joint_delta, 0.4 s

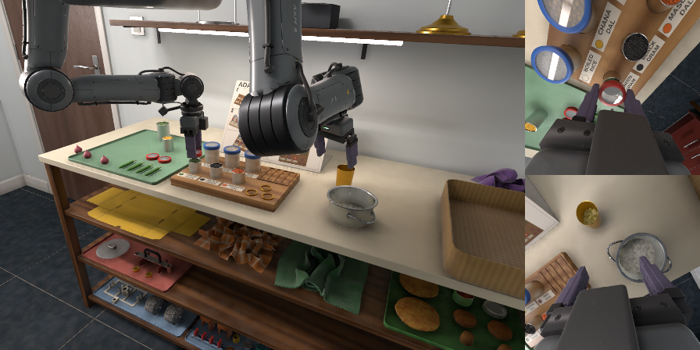R joints -29 13 14 124 -43 -74 64, 315 -337 958, 32 -13 -94, -39 -92 0, 94. L joints -19 8 -23 111 -20 -91 -28, 274 110 898, 0 0 -100, -95 -32 0, 47. Torso joints 617. Base. Camera -516 -498 1289, 82 38 -43, 43 -90 3

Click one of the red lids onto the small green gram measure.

L502505498488503513506490 B500500500
